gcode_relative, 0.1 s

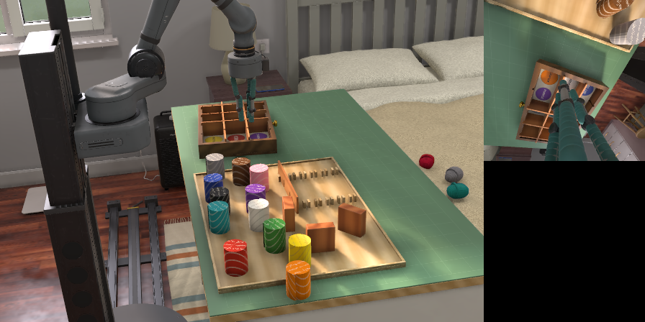R 459 94 123, 0 1 -100, -53 -85 -1, 22. Base. Camera 156 -1715 861, 14 89 -44, 98 -18 -5

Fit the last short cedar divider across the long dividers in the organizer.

G91 G1 X4.0 Y-22.4 Z1.2 A-0.1 B-0.1 C-4.2 S22.3
